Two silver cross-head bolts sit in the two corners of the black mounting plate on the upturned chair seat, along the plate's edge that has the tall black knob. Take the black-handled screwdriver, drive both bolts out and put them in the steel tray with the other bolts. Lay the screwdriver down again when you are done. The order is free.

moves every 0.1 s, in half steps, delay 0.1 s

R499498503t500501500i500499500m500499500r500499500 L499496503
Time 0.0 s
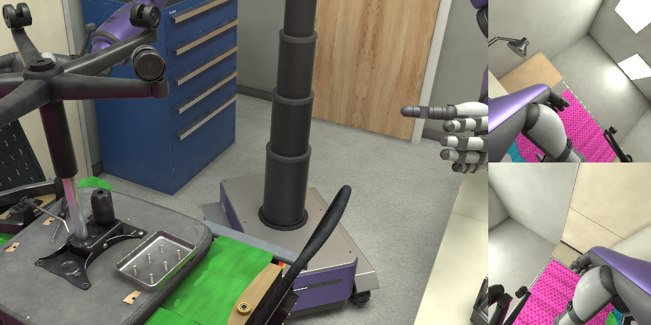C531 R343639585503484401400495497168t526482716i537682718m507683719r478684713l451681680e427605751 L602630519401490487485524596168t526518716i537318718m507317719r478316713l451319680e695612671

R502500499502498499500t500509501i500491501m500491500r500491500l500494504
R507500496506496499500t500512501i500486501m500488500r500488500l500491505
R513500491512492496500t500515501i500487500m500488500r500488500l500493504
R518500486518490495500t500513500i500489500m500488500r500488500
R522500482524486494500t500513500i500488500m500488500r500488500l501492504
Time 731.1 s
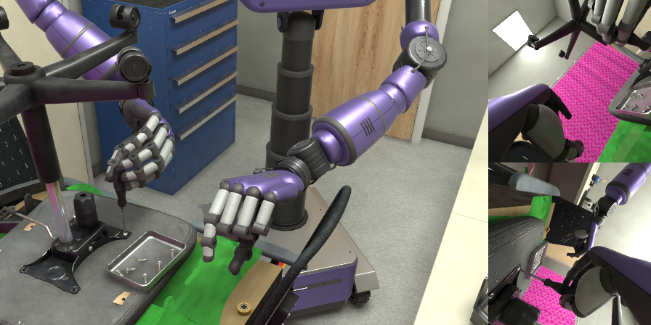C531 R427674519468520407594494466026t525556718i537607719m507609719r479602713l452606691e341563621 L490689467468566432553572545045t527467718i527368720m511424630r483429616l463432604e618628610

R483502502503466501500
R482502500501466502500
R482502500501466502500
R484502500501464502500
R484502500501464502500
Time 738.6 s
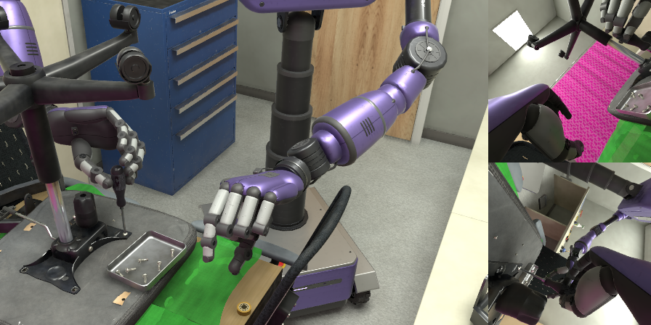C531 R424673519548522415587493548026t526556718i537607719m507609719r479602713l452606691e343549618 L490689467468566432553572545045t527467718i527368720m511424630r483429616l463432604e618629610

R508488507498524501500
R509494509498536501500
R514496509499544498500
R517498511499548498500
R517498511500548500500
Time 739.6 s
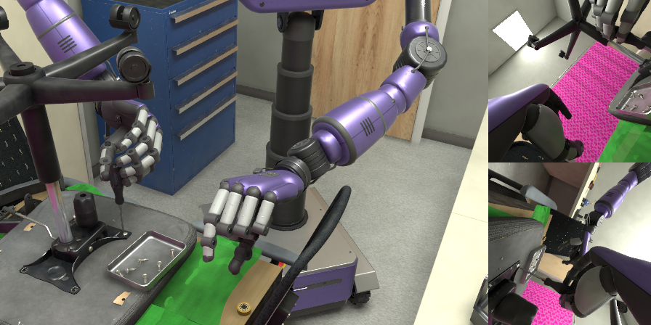C531 R425672519473521406596494472026t527556718i537607719m507609719r479602713l452606691e341561622 L490689467468566432553572545045t527467718i527368720m511424630r483429616l463432604e618629610

R516498500499544498500
R515498499499544498500
R513498495497542499500
R513498495497542499500
R511496494497542499500
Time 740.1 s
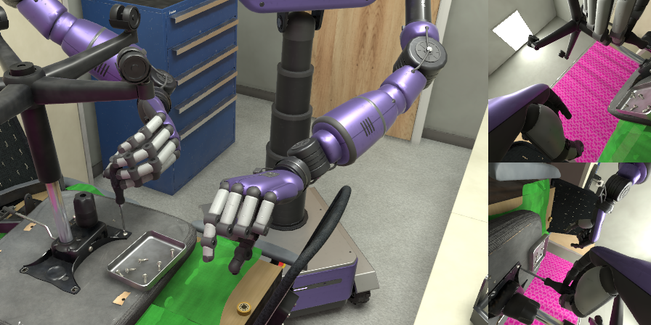C531 R426672519437522426575494434026t527556718i537607719m507609719r479602713l452606691e346595619 L490689467468566432553572545045t527467718i527368720m511424630r483429616l463432604e618629610

R511496494498540501500
R511500494498538501500
R509502495498534501500e573614468
R506504499
R503502501496504502500
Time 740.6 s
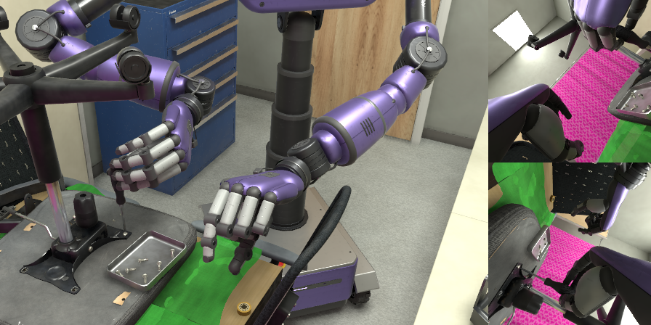C531 R427672519415522452548495412026t527556718i537607719m507609719r479602713l452606691e360623613 L490689467468566432553572545045t527467718i527368720m511424630r483429616l463432604e618628610

hold
hold
hold
hold
R501502502t501528491i499482494
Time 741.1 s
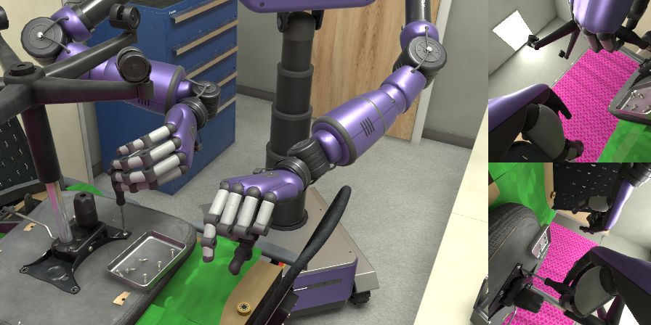C531 R427673519415521452548494412026t527556718i537607719m507609719r479602713l452606691e360623613 L490689467468566432553572545045t527467718i527368720m511424630r483429616l463432604e618628610

R501504502
R499504503
hold
hold
hold
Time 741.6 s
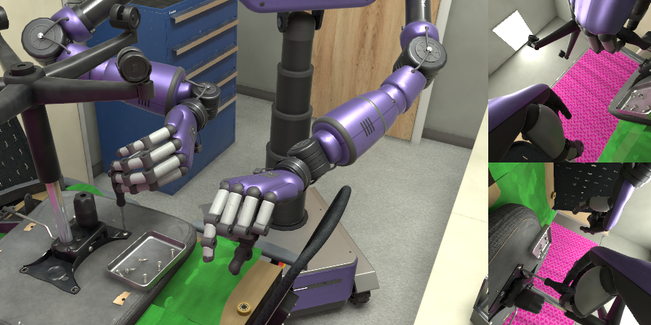C531 R427674519415521452548494412026t526556718i537607719m507609719r479602713l452606691e361624614 L490689467468566432553572545045t527467718i527368720m511424630r483429616l463432604e618628610

R498502505500488500500
R496504509500474500500
R490502512499464498500
R486502512499458498500
R485502510502454499500
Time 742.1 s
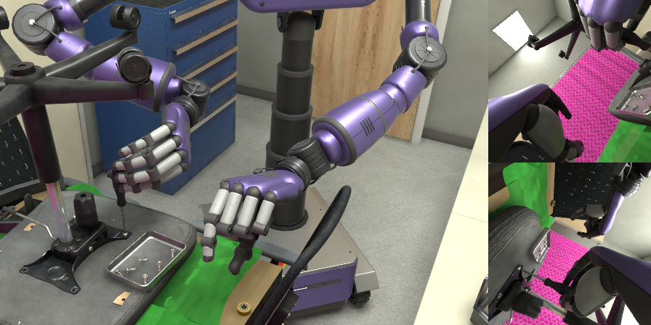C531 R427674519426521436564493424026t526556718i537607719m507609719r479602713l452606691e349605618 L490689468468566432553572545045t527467718i527368720m511424630r483429616l463432604e618628610

R485502510502454499500
R483502511502454499500
R481502508502452499500
R480502506503450501500
R480502504503450501500
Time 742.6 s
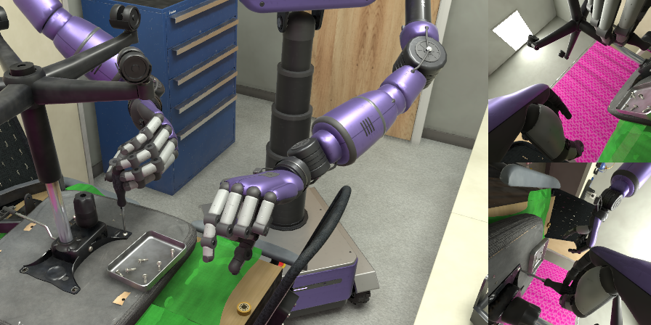C531 R427674519462520410591493459026t525556718i537607719m507609719r479602713l452606691e341567621 L490689467468566432553572545045t527467718i527368720m511424630r483429616l463432604e618628610

R480500504503452501500
R478502501501452502500
R478502498501452502500
R480502497501454502500e506480490
R479502495501456502500t504528491m501489496e506494486
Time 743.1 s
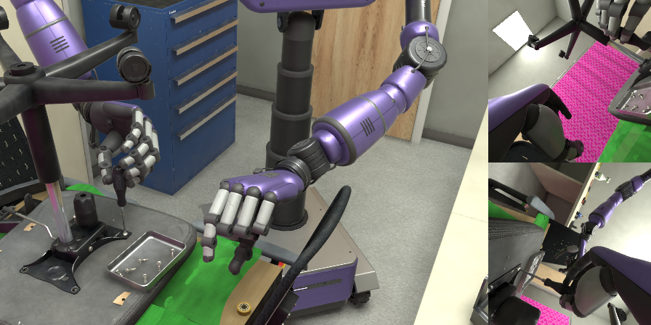C531 R426674520508520402600493507026t525556718i537607719m507609719r479602713l452606691e342548621 L490689468468566432553572545045t527467718i527368720m511424630r483429616l463432604e618628610

R481502494501456502500
R483502493501458502500
R486502494501464502500
R491500496501476502500
R496492497
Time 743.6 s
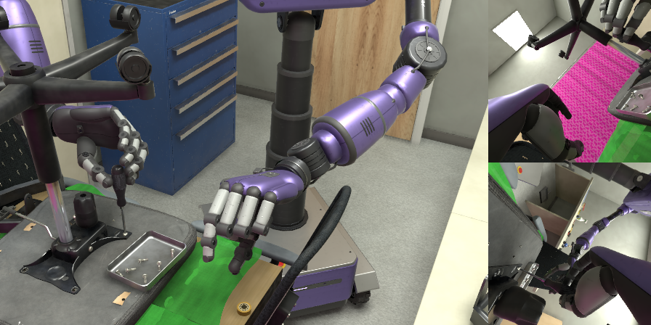C531 R424674519547521414588493546026t526556718i537607719m507609719r479602713l452606691e343550619 L490689468468566432553572545045t527467718i527368720m511424630r483429616l463432604e618628610

R501486502499506503500
R505484504498516501500
R509488509500526500500
R512496510500540500500
R515496510497548499500
